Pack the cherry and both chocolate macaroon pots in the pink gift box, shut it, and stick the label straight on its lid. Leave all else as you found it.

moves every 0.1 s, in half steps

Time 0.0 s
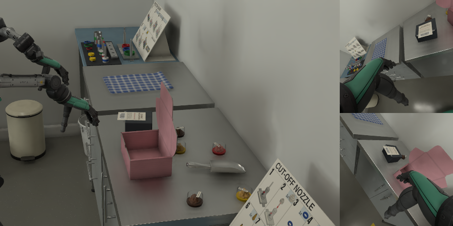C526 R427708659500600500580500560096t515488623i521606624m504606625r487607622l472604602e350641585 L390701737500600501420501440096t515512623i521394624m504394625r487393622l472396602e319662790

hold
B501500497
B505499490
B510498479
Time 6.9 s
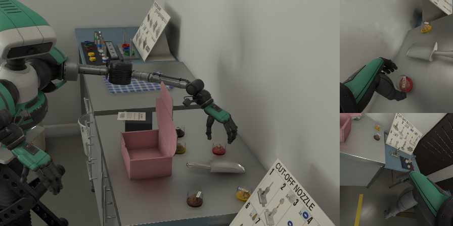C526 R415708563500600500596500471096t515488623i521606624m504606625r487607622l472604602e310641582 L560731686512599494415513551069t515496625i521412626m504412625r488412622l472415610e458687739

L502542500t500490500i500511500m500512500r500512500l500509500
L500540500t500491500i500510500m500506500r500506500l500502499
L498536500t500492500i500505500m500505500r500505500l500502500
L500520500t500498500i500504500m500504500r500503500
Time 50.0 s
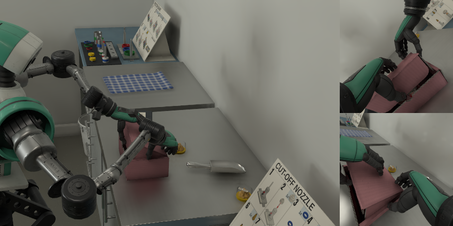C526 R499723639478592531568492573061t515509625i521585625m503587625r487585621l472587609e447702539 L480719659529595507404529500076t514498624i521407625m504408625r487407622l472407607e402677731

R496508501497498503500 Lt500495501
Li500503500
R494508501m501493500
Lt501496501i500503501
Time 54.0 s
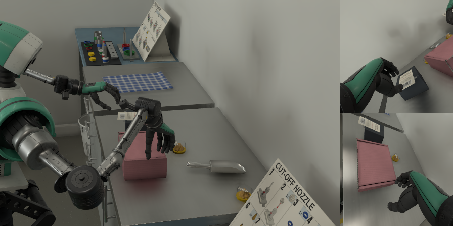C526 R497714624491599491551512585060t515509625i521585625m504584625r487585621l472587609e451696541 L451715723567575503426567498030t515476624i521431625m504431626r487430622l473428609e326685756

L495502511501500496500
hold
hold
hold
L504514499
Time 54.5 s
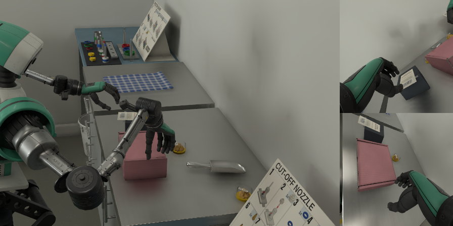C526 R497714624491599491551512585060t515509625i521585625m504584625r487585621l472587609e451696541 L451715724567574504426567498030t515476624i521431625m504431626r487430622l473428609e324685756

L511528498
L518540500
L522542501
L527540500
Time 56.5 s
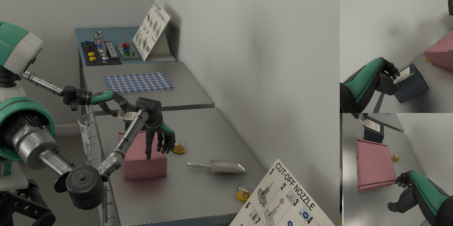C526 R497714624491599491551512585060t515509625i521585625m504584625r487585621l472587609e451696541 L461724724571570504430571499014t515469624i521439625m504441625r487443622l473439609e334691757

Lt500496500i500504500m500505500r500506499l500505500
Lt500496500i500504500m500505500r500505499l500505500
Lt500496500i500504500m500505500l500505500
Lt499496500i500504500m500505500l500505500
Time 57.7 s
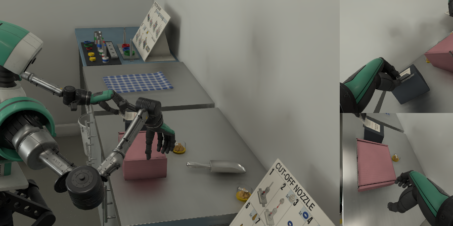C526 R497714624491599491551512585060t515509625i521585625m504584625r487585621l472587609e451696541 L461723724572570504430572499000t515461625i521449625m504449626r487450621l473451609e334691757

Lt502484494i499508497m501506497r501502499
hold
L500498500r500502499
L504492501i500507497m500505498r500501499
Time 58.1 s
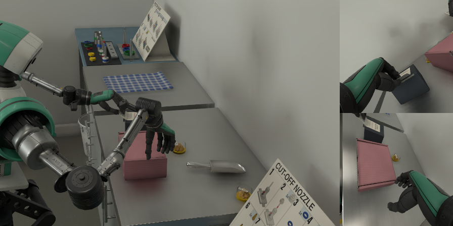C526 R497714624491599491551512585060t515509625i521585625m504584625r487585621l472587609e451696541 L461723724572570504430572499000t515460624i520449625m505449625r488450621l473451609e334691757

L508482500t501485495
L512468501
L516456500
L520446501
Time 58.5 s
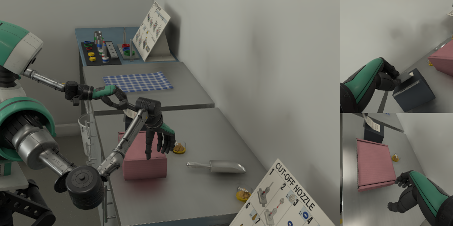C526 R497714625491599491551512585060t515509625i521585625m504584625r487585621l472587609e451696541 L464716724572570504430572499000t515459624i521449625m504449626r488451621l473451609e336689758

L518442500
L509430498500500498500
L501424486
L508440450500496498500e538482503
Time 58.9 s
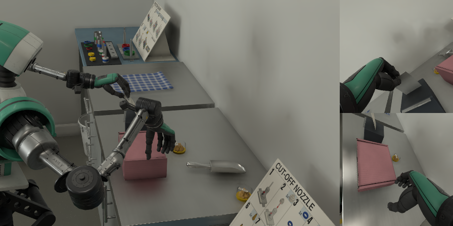C526 R497714625491599491551512585060t515509625i521585625m504584625r487585621l472587609e451696541 L465702722572569504431572498000t515459624i521449625m504449626r488451620l473451609e337685758

L523466411500492500500e586494502
L534486385500492500500e618508495
L537492379500492500500e631514484
L535494381500492500500e637514469
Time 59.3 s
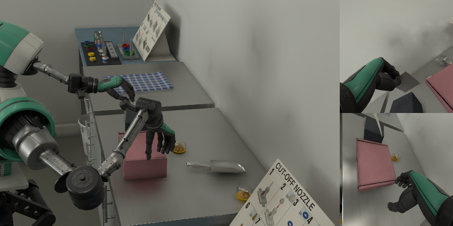C526 R497714625491599491551512585060t515509625i521585625m504584625r487585621l472587609e451696541 L472699700572569508431572494000t515459624i521449625m504449626r488451620l473451609e358686758

L532494382500490500500e638512455
L532498382500490500500e636514440
L534500383500492498500e629512426
L533504389500492500500e614512420
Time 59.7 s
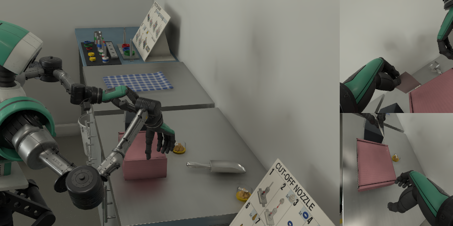C526 R497714624491599491551512585060t515509625i521585625m504584625r487585621l472587609e451696541 L479699677571569512432572490000t515459624i521449625m504449626r488451620l473451609e385688746

L529504398500494500500e596510418
L522506417500494500500e573506429
L513512437e548508446
L496518466e521510472
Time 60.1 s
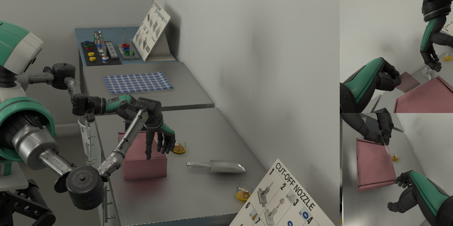C526 R497714624491599491551512585060t515509625i521585625m504584625r487585621l472587609e451696541 L484701661571569515432572488000t515459624i521449625m504449626r488451620l473451609e401690732

L481524485e504512493
L474528496t501487495m500506497
L474528498
L478530497
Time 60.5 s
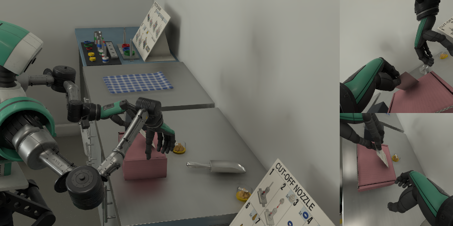C526 R497714625491599491551512585060t515509625i521585625m504584625r487585621l472587609e451696541 L479707660571569515432572488000t515459624i521449625m504449626r488451620l473451609e401693731

L482534496
L488536497
L494534501e496512499
L498520501e499506498
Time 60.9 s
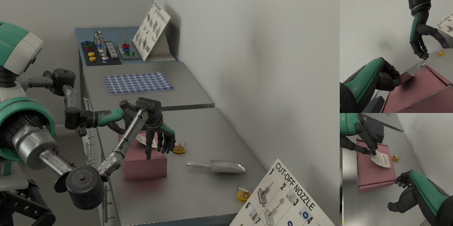C526 R497714625491599491551512585060t515509625i521585625m504584625r487585621l472587609e451696541 L477714660571569515432572488000t515459624i521449625m504449626r488451620l473451609e400696731

L500506500e500500498
Le500502498
hold
hold
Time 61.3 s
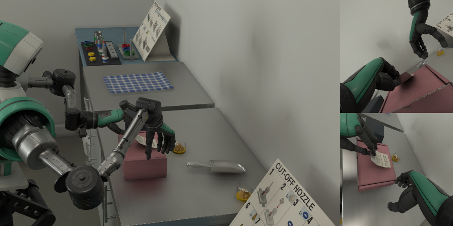C526 R497714624491599491551512585060t515509625i521585625m504584625r487585621l472587609e451696541 L477714659571569515432572488000t515459624i521449625m504449626r488451620l473451609e400697731

R496500518 L500504502502502500500
R491502537 L498510501504504501500
R487506556 L496518501504504501500
R484506566500502500500 L492524498e498504501
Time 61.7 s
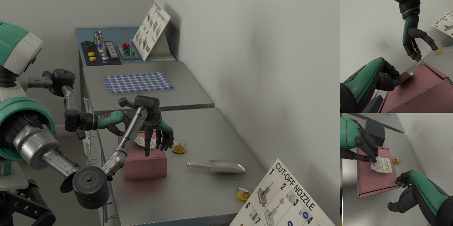C526 R495715632491599491551512585060t515509625i521585625m504584625r487585621l472587609e454699546 L476717660571569515431572491000t515459624i521449625m504449626r488451620l473451609e399697732

R483506570 L492528498e498506500
R483506570 L494526499
R479510569
R478514567 L498506500
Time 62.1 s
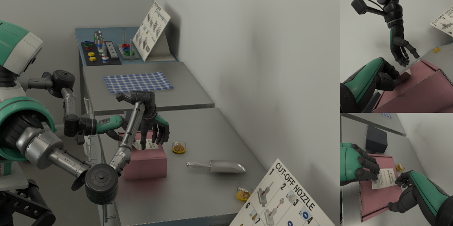C526 R492717645491599491551512585060t515509625i521585625m504584625r487585621l472587609e460704557 L475721659571569515431572491000t515459624i521449625m504449626r488451621l473451609e399699732

R479518555
R482520539
R487520521 L500500500
R492520508
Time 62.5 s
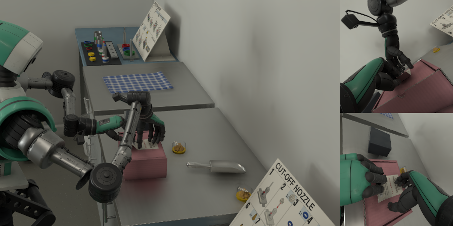C526 R488721654491599491551512585060t515509625i521585625m504584625r487585621l472587609e462707564 L475721659571569515431572491000t515459624i521449625m504449626r488451621l473451609e399699732

R498520500
R500518498
R500514498
Rm500502501
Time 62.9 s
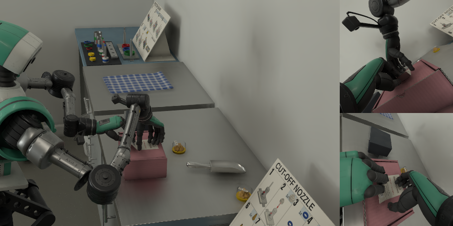C526 R488722654492599493552511585059t515509625i521584625m504583624r487585621l472587609e461707563 L475721659571569515431572491000t515460624i521449625m504449626r488450621l473451609e399699732

hold
Rm500503501
hold
Rm500504502 Lt500493498i500504499m500503499
Lt500499500i500501500m500501500r500501500
Lt500501500i500499500m500499500r500499500l500499500
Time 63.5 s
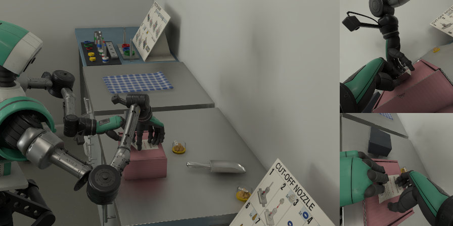C526 R488722654492599493552510585059t515509625i521584625m504583624r487585621l472587609e461707562 L475721659571569515431572491000t515460625i521448626m504449626r488450621l473451609e399699732

Rm501505502 Lt500501500i500498500m500498500r500498500l500498500
Lt500502500i500496500m500497500r500497500l500497500
Lt500503500m500497500r500496500l500496500
Lt500507500i500493500m500492500r500492500l500490500
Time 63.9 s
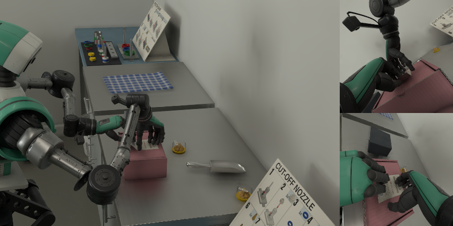C526 R488722654492599493552510585059t515509625i521584625m504583625r487585621l472587609e461707562 L475721659571569515431572491002t515463625i521445626m504446626r488448621l473448609e399699732

Rm500506503 Lt500507499m500493499r500492501l499490500
Lt500506499l500494500
Lt500504499l500496500
R499514498m500507502 Lt499502499r500499500
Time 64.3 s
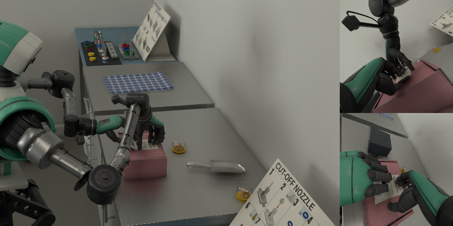C526 R488722654492599493552510585059t515509625i521584625m504583625r487585621l472587609e461707562 L475721659571569515432572491016t516470624i521440626m504439625r488440622l473439609e399699732

Rm500508502 L498498500
L496498499t499500500
Rm500508502 L492496498t499499500
L490496498t499498500
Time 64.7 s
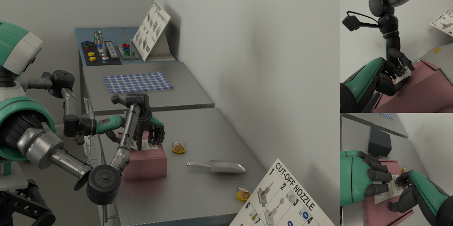C526 R488722654493599493552510585060t515509625i521584625m504583625r487585621l472587609e461707562 L475721659571569515432572491016t515471624i521440626m504439625r488439621l473437609e399699732

Rm500509502 L488496497t499498500
L486496497t499498500
Rm499510502 L484494496t499498500
L480492497500500500500
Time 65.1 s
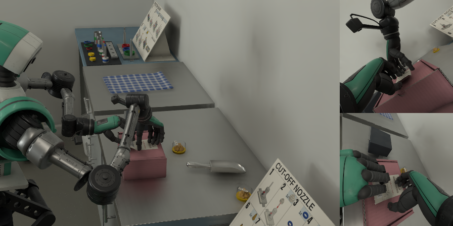C526 R488722654493599493552510585059t515509625i521584625m505583625r487585621l472587609e461707562 L473720659571569515432572491014t515469624i521440626m504439625r488439621l473437609e399699732

Rm499510502 L478494497t500498500
Rm499510502 L482496498
hold
hold
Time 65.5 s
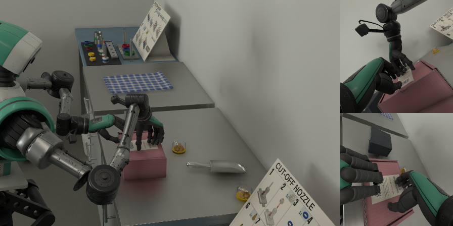C526 R488722654492599493552510585060t515509625i521584625m504584625r487585621l472587609e461707562 L469719658571569515432573491013t515467624i521440626m504439625r488439621l473437609e398699732

hold
Rm499510503
Rm499511503
L506504499
hold
Rm500511502
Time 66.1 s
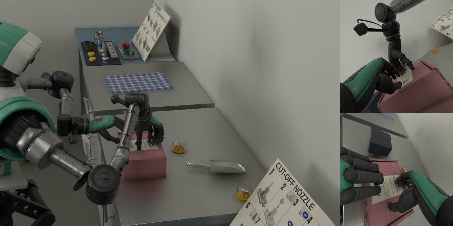C526 R488722654493599493552510585060t515509625i521584625m504584626r487585621l472587609e461707562 L469719658571569515432573491012t515467624i521440626m504439625r488439621l473437609e398700732

hold
hold
Rm500512502 L502482511499500504500t500505500i500495500m500495500r500494500l500494500e498482510
R502514499 L500464525500500510500t500511500i500489500m500489500r500490500l500489500
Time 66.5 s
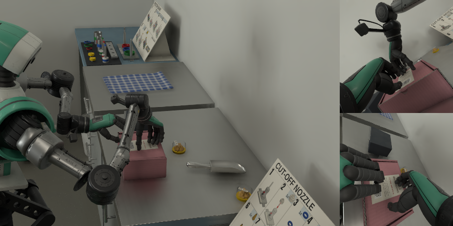C526 R488722654493599493552510585060t515509625i521584625m504584626r487585621l472587609e461707562 L469717659570570515431571491017t515469624i521438626m504437625r488437621l473435609e398699732

R500504498 L494450552497500520500t500513500i500487500m500487500r500487500l500487500
R492496498 L488452575495500528500
R468494496m499511501 L484454595495500530500e429454572
R446498493m500506500 L478458602496500532500r500498500e420452569
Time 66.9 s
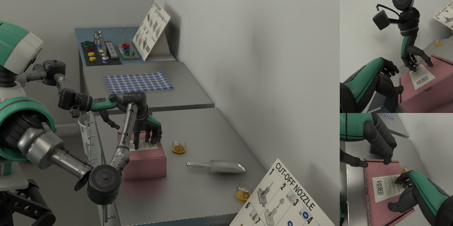C526 R484721653491599492552511585066t515509625i521584625m503595627r487585621l472587609e461707562 L466709675556582513419557489039t514480624i521426626m504426625r488426622l473424609e389691743

R449510490 L474462601496500532500e413456562
R471520493m500497500 L475466595495500530500e417462548
R488520497m500494500 L481472578496500524500
R496520499m501490500 L488482557498500518500
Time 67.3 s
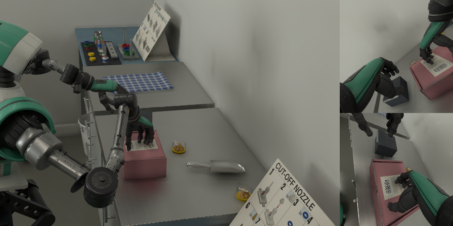C526 R479722652493600493552509585066t514509625i521584625m502596626r487585621l472587609e459708559 L460702692540591510410541487040t514481624i521426626m504426625r488425622l473424609e372683754

R499518498m502488500 L496492532
Rm503487500
Rm502486500 L500500500
Rm502487500
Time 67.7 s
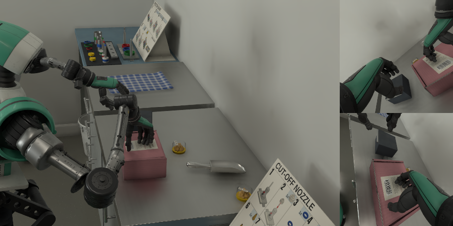C526 R479723652493600493552509585061t514509625i521585625m504586624r487585621l472587609e459708559 L460702695537592510409538487040t514481624i521426626m504426625r488425622l473424609e369682755

Rm501490501
hold
Rm500498501 L502500499500500502500
Ri500498501m499500501 L502500500
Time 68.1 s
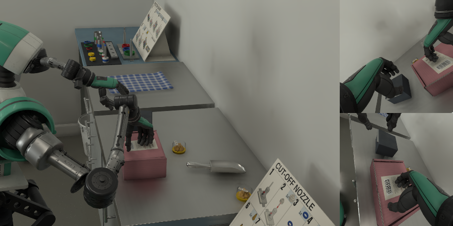C526 R479723652492599493552510585058t514509625i521585625m505578625r487585621l472587609e459708559 L460702695537592510408538487040t514481624i521426626m504426625r488425622l473424609e369682755

Rm499501501 L500500500
Rm499503501
Ri501498500m499504501
Rm499505501
Rm499506501
R499506498i501497500m499507501
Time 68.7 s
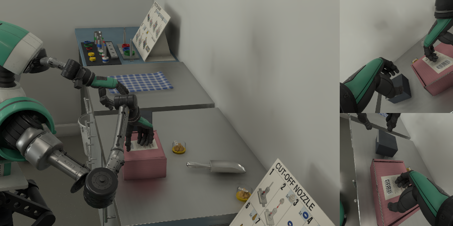C526 R478723652492599493552510585058t514509625i521585625m504579625r487585621l472587609e459708559 L459702695537593510408538487040t514481624i521426626m504426625r488425622l473424609e369682755

R497496497m499508501
R481492493m499508501
R457492492i500501500
R447502489m500500499
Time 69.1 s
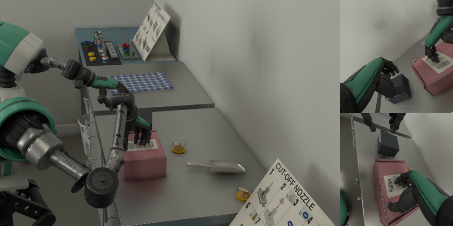C526 R474722651491599492552512585061t514509625i522583625m503587626r487585621l472587609e459708558 L460702695536593510408538487040t514481624i521426626m504426625r488425622l473424609e369682755

R461516493m501497499
R482520496
hold
hold
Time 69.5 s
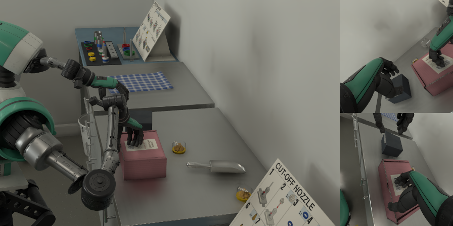C526 R469723650492599493552510585061t514509625i521584625m503585624r487585621l472587609e458708556 L460702695537593510408538487040t514481624i521426626m504426625r488425622l473424609e369682755

Rm501498502
Ri499501500
R498510500 L500498502t501502500i500497500m500498500r500498500l500497500
R499498498 L495490511499500504500t501508500i500492500m500492500r500492500l500493500
R498482493 L489480522500500508500t500510500i500490500m500490500r500490500l500492500
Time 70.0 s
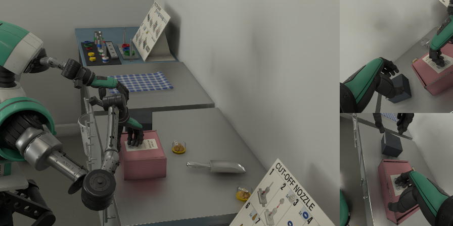C526 R469723650492599492552511585061t514509625i520585625m504585625r487585621l472587609e458708556 L459701695536593509408537487044t515483624i521423626m504423625r488423622l473421609e369682755

R501462469500500502500m501498501e496472474 L485474529500500508500t500508500
R506448442505500497500i501500500m500500499 L483474527498500508500l500496500
R510448416509500496500 L488482516499500506500
R508458405509500496500
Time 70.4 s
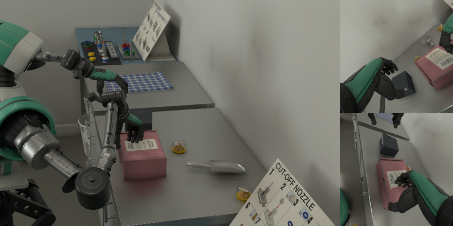C526 R470714640493600495552508585060t514509625i521585625m504584625r487585621l472587609e454700545 L456697700531595508406532487060t515490624i521416626m504416625r488415622l473414609e364679756

R508468422507500496500
R505478446505498497500
R503482464502498499500e418340446
R502482466502500499500e420368466
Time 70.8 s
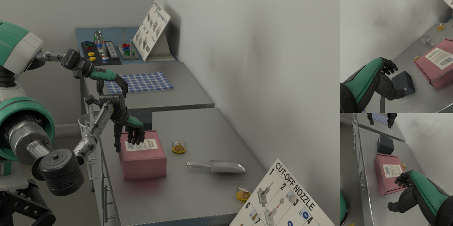C526 R471709628496600499551503586060t514509625i521585625m504584625r487585621l472587609e437672527 L456697700530595509406531487060t515490624i521416626m504416625r488415622l473413609e364679756

R505482462505502497500
R506482456505502497500
R507482454505500497500
R504486464504500499500
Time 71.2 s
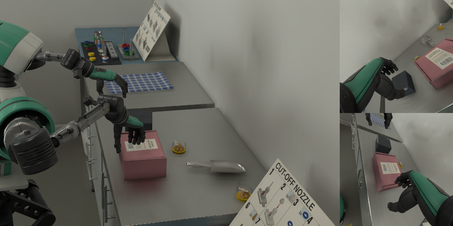C526 R473705620498600502552499586060t514509625i521585625m504584625r487585621l472587609e422658523 L456697700530595509406531487060t515490624i521416626m504416625r488415622l473413609e364679756

R502492482
hold
hold
hold
